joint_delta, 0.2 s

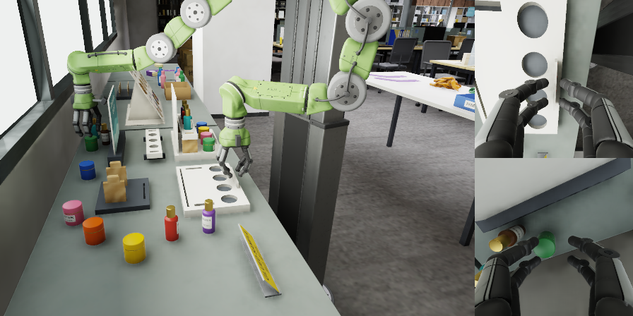R joints 30 51 -17 50 32 -102 -52, 564 -474 88, 0 0 -100, 59 81 0, 45, tips 18 -31 147, 18 30 147, -18 30 147, -18 -30 147. L joints -47 -50 46 95 36 -110 67, 213 47 64, -2 -1 -100, -96 27 1, 17, tips 18 17 146, 18 -16 146, -18 -17 147, -18 16 146. Torso joints 843. Base. Camera 708 912 536, -46 -79 -39, -87 49 3

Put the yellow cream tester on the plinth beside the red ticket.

R500502499495498505498501t500500501i500500500m500500500r500500500 L590509519523542421452525t500514500i500485500m500486500r500515500 T501 B500500500
